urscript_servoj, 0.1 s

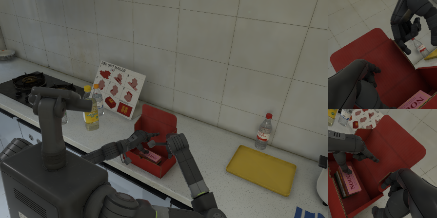R joints 59 41 -41 117 52 -72 23, 526 -119 933, 22 15 -97, 81 53 26, 29, tips 16 17 124, 15 78 125, 6 43 73, -10 40 65, -21 39 59. L joints 33 20 -43 114 -17 -41 46, 564 3 900, 73 -31 -62, -57 24 -79, 61, tips 19 3 123, 15 -102 125, 6 -43 75, -10 -40 66, -21 -39 59. Torso joints 217. Base. Camera -292 -544 1702, 75 43 -51, 51 -86 4
servoj([1.0250, 0.7211, -0.7126, 2.0420, 0.9027, -1.2597, 0.3980]) # right
rq_move(178) # right
set_thumb([0.016, 0.017, 0.124]) # right
set_index([0.015, 0.078, 0.125]) # right
set_middle([0.006, 0.043, 0.073]) # right
set_ring([-0.010, 0.040, 0.065]) # right
set_little([-0.021, 0.039, 0.059]) # right
servoj([0.5813, 0.3454, -0.7563, 1.9828, -0.2936, -0.7130, 0.7972]) # left
rq_move(93) # left
set_thumb([0.019, 0.003, 0.123]) # left
set_index([0.015, -0.102, 0.125]) # left
set_middle([0.006, -0.043, 0.075]) # left
set_ring([-0.010, -0.040, 0.066]) # left
set_little([-0.021, -0.039, 0.059]) # left
set_torso([0.217])
set_base([0.000, 0.000, 0.0000])

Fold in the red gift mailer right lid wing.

servoj([1.0697, 0.5942, -0.7788, 2.0352, 0.6980, -1.3858, 0.5966]) # right
rq_move(137) # right
set_thumb([0.015, 0.009, 0.124]) # right
set_index([0.015, 0.094, 0.124]) # right
set_middle([0.006, 0.044, 0.074]) # right
set_ring([-0.010, 0.040, 0.066]) # right
set_little([-0.021, 0.039, 0.060]) # right
servoj([0.5799, 0.3441, -0.7565, 1.9790, -0.2950, -0.7132, 0.7978]) # left
rq_move(83) # left
set_thumb([0.019, 0.007, 0.123]) # left
set_index([0.015, -0.105, 0.124]) # left
set_middle([0.006, -0.044, 0.075]) # left
set_base([0.000, 0.000, 0.0003])
